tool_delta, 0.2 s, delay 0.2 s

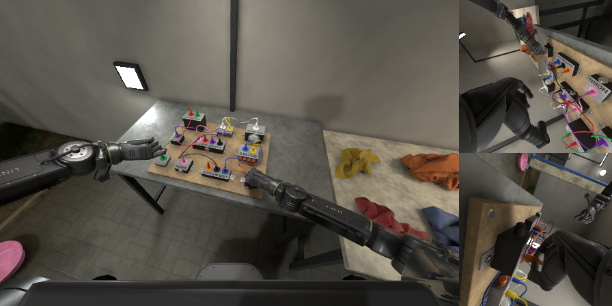R 103 559 363, -9 36 93, -100 -6 -7, 0, tips 13 30 89, 15 48 92, 5 37 52, -9 36 47, -18 35 43. L -260 401 364, 12 50 86, -99 0 14, 31, tips 13 -9 92, 13 -69 92, 6 -37 62, -8 -34 55, -18 -33 50. Base. Head 0 50. Camera 622, 0 77 64, 100 0 0

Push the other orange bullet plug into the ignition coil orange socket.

R509497505500500500500t506525482i506476480m500500500r500499500l500500500 L499500501500500500501t500501500i500500500m500500500r500500499l500500500 B500500500 E499500
